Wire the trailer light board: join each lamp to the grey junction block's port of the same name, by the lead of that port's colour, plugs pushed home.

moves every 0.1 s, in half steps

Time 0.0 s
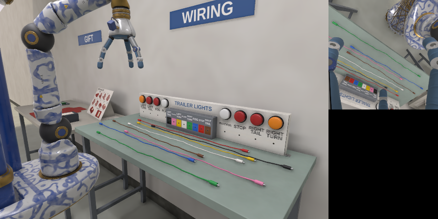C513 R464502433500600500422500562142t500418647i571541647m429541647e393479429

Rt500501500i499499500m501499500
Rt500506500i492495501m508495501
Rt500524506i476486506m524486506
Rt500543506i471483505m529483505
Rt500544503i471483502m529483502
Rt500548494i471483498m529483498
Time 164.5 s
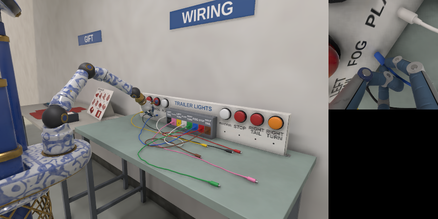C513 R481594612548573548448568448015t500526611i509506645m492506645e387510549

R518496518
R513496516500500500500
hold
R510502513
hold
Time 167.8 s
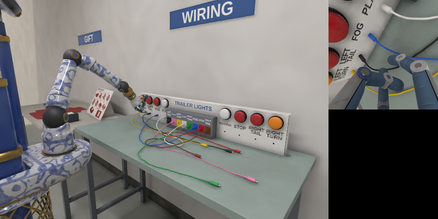C513 R463581594548573548448568448024t500526611i515509647m485509646e375492531

R436480433
R444486443
R455490454
R473496472
hold
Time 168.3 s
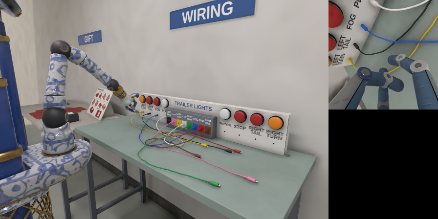C513 R452578583548573548448568448024t500526611i515509646m485509646e370482513

hold
hold
hold
B500497500
B499492500
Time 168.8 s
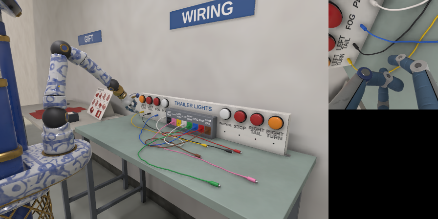C513 R452578583548574547448568448024t500526611i515509646m485509646e370483513

B498486500
B497481500
B497475500
B497470500
B496465500
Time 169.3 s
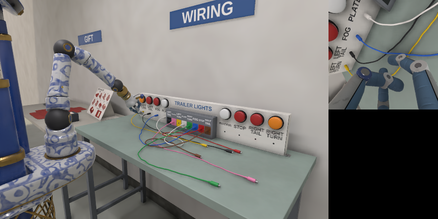C513 R461578573548574547448568448024t500526611i515509646m485509646e378483505

B495461500
B495457500
B494452500
B494449500
B493446500
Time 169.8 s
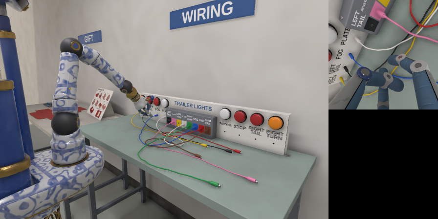C513 R479578556548574548448568448024t500526611i515509646m485509646e395483488

B493444500
B493442500
B493440500
B493440500
B493440500
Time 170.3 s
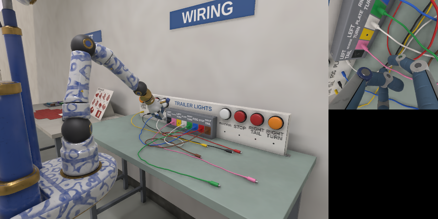C513 R501578533548574548448568448024t500526611i515509646m485509646e417483466

B493440501
B493440500
B493441500
B493444500
B493447500
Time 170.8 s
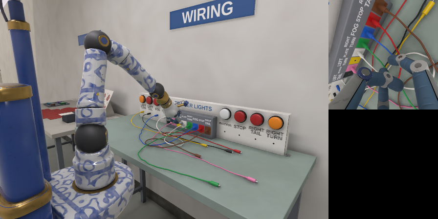C513 R522578511548574548448568448024t500526611i515509646m485509646e439483444

B494449500
B494453500
R500500500 B495457500
B495461500
B496465500
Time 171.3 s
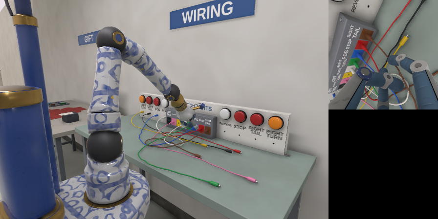C513 R539578495548574548448568448024t500526611i515509646m485509646e456483426

B497471500
B497476500
B498481500
B498487500
B499493500
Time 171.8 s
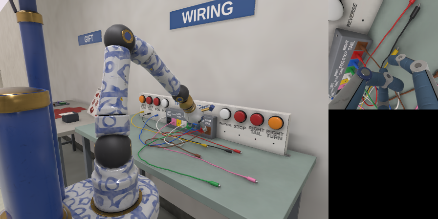C513 R546578487548574548448568448024t500526611i515509646m485509646e464483418

hold
hold
hold
hold
hold
hold
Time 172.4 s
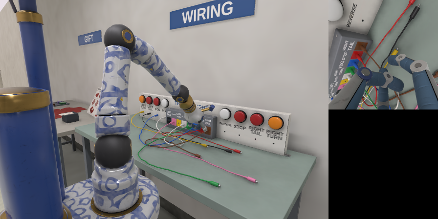C513 R546578487548574548448568448024t500526611i515509646m485509646e465483418

R499500503497496499500
R493502509491486495500
R485506517485470489500
R478512524476452484500
R471516529467436479500e515504509
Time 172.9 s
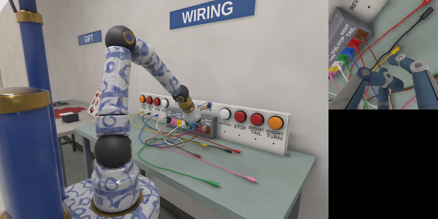C513 R543580491542576549471563428024t500526611i515509646m485509646e465483419

R462522533459420474500e519506509
R456528529455404469500
R452532524450388467500
R451534518446376464500e528508516
R455536506444366463500e536510513
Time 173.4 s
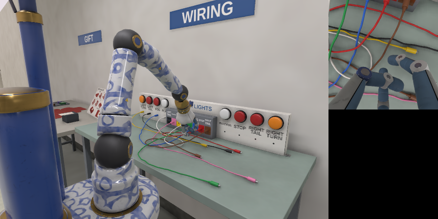C513 R530589498520589542565519427024t500526611i515509646m485509646e470485423

R468532491443358461500e539510512
R482528482443352461500e541512511
R500518474444350463500e544512508
R519508468441348466500e548514506
R531502470438350471500e549518510
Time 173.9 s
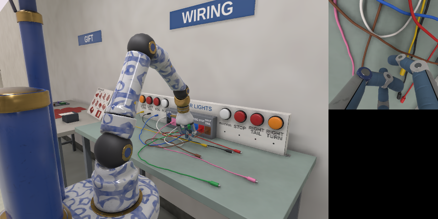C513 R529594491514598511583482552024t500526611i515509646m485509646e481488425

R538504471434354477500e553526517
R544502475430364483500e556534525
R551492483430376488500e558538526
R563480489432388491500e557540524
R569472493436406492500e554540517
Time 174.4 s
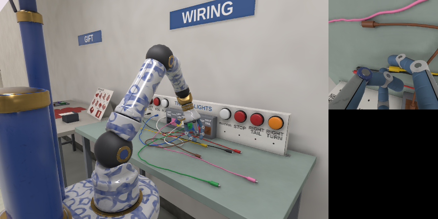C513 R543591485533592477484530594024t500526611i515509646m485509646e496496430

R568466496443420493500e550538512
R562464498448434495500e544536508
R553468498454448497500e539534510
R542476496461462499500e533532512
R529484497467474498500e526530511
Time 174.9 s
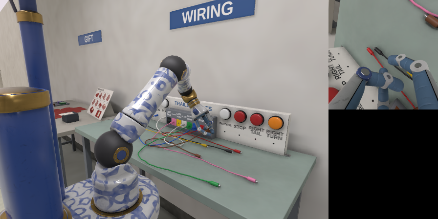C513 R558583484550578462445562556024t500526611i515509646m485509646e507506433

R518492497476482499500e519524509
R508496499485490500500e509514507
R504498498494496500500
hold
hold
hold
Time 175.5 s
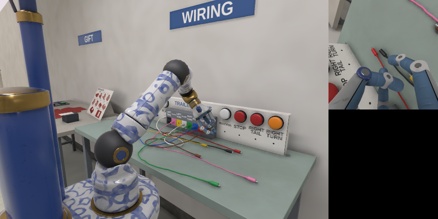C513 R560582483552574458442567546024t500526611i515509646m485509646e510509434

R513518499500502500500
R527538498500504500500
R542554498500506500500
R548560495500506500500
R550562495
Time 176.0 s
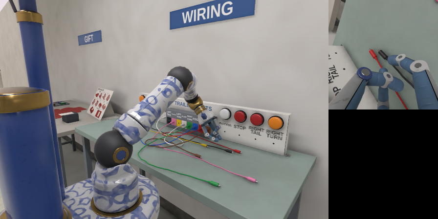C513 R567592483550574456443567548024t500526611i515509646m485509646e515516437

R546556496501504497500
R533546497501502497500
R521538498
R509528496
R504520498
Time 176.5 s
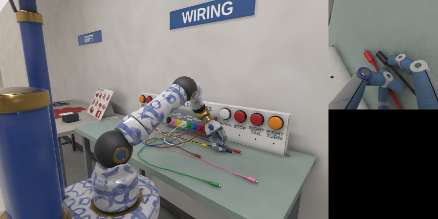C513 R575604482550574455445567549024t500526611i515509646m485509646e519524440

R502510499
R502508499i500502501
Ri500504502m499504502
Ri500507503m497506503
Ri501510504m496508504
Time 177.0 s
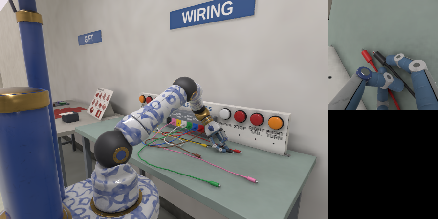C513 R575605482551574456445567550022t500526611i514506646m486506646e519525440

Ri480493490m519492490
Ri476491485m523490486
Ri480491486m521490487
Ri483497491m517496491
Ri483500492m517499492
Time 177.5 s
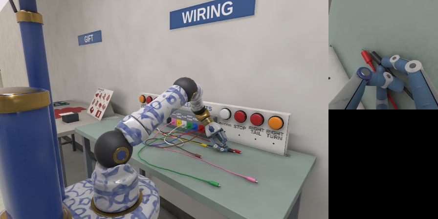C513 R576606482550574456445567549012t500526611i508500643m491500643e519525440

Rm516499492
hold
hold
hold
hold
R496476502500498500500e501490491
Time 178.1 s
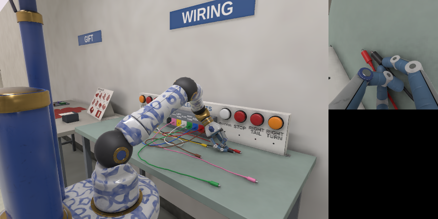C513 R576606482550574456445567549013t500526611i508502644m491502644e519525440

R494452502500494500500
R490432506500484500500
R482422514500474500500
R461428531500468500500
R443446550498466501500
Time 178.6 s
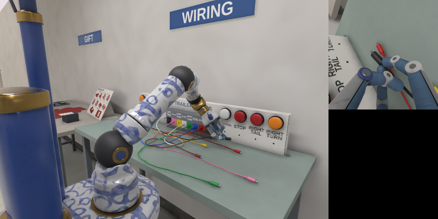C513 R571589485557574465437567539012t500526611i508502644m491502644e514513434

R429472564498466501500e472476505
R424490568501466502500e477488512
R422498569501466502500e474492515
R420500569500466500500e473494520
R420500569500466500500e474496521
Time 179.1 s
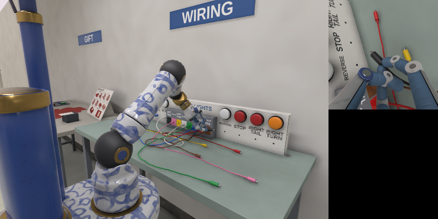C513 R551585503565574484428567517013t500526611i508502644m491502644e507509438

R422502569501466502500e476498521
R422502569501464502500e477502523
R422500569500464500500e477504523
R422500569500464500500e478506524
R423500571500466500500e478508524
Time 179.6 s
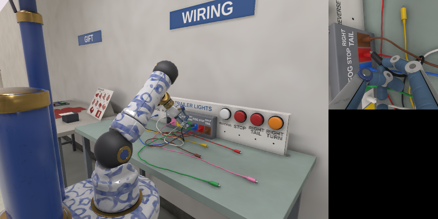C513 R531586522566575505426567493012t500526611i508502644m491502644e500510444

R423500571501466502500e478510526
R424500568501466502500e478512524
R424500568502464499500e478514524
R422500569502464499500
R424500568500464500500
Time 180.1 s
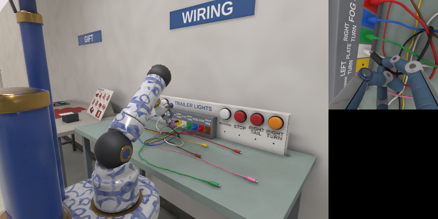C513 R510586541561575526431566471013t500526611i508502644m491502644e494514451

R425500570501464502500
R428504571501466502500
R436510572503466501500e482532531
R462522565502470499500e494538528
R489534557502474499500
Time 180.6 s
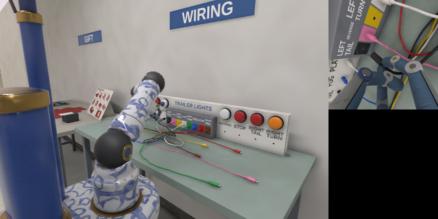C513 R493588560551575542443566451012t500526611i508502644m491502644e488521459

R511538543500482500500
R520532527501490502500
R516518513503496501500
hold
hold
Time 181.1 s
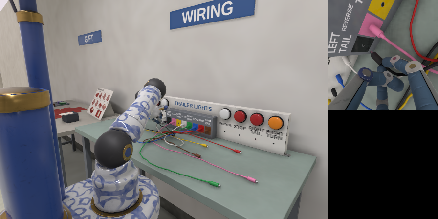C513 R495595567546575547447566447013t500526611i508502644m491502644e489527462

hold
R506498508500504500500
R511496515500508500500
R512498519500508500500
R513498516500506500500
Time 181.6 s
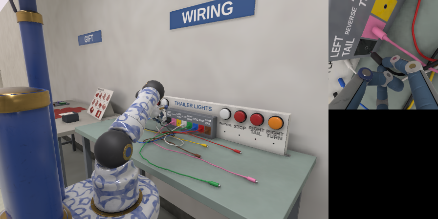C513 R497595569548575545445566449012t500526611i508502644m491502644e487530464

R512500514
R507504512
R506504510
R506502510
R509498511
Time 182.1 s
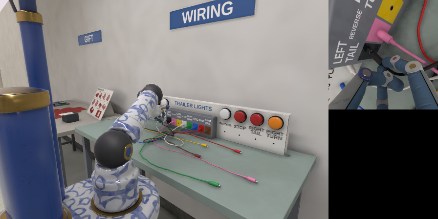C513 R499595573549575544444566449013t500526611i508502644m491502644e485534466

R511494511
R516492513
R518494517
R519496520
R523496519i483493490m516493490
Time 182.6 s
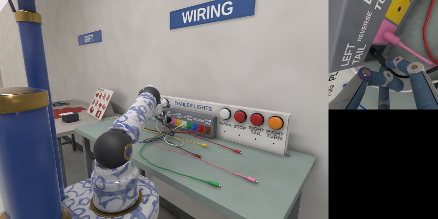C513 R501594575548576544444565449017t500526611i508509645m491508645e483537468

R521498515i483492490
hold
hold
hold
R511504506
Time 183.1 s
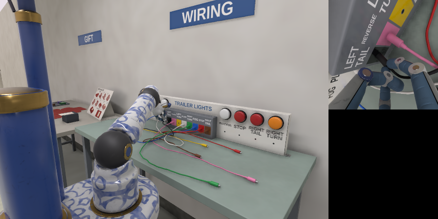C513 R502593576548576544444565449019t500526611i509511645m492510645e483538468

R507504501
R504506498
R502504495
R500504494
R497502493
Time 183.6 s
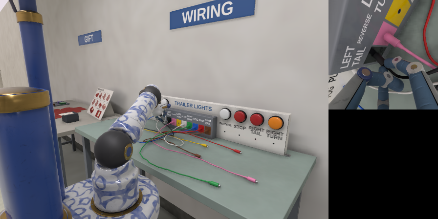C513 R501594575549575545444566449014t500526611i508505644m491505644e484536467

R498502494i484496491m517495490
Ri484499492
hold
Ri485500492
Ri502503499m499502498
Ri512507498m488507498
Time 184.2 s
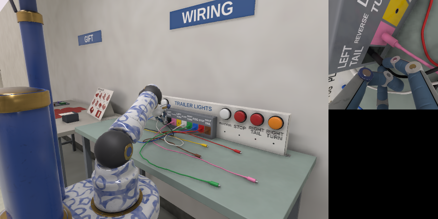C513 R501595574549575545444566450014t500526611i508503644m490503644e485535467

hold
Ri512507498m487507499
Ri504502502m497502502
Ri498500504m503500504
Ri496498504m506498504
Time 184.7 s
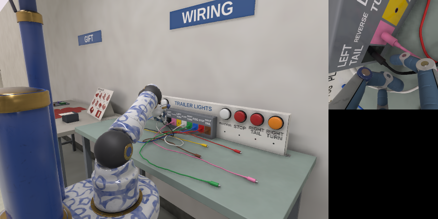C513 R501595574549575545444566450031t500526611i519510644m479510644e485535467

Ri496498503
Rm504499501
hold
Ri499500500
hold
